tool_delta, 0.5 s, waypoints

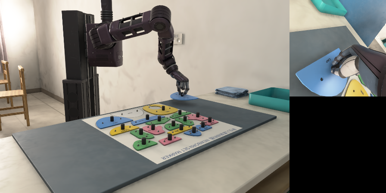R 192 265 1210, 0 100 -1, 83 0 -56, 7, tips 13 30 105, 20 48 105, 5 51 106, -9 34 52, -18 33 47. Base. Camera 333, 0 23 97, 100 0 0

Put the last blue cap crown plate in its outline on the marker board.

R419499489501500455493t500506498i499497499m500495499r500500499l501501499 B500500500
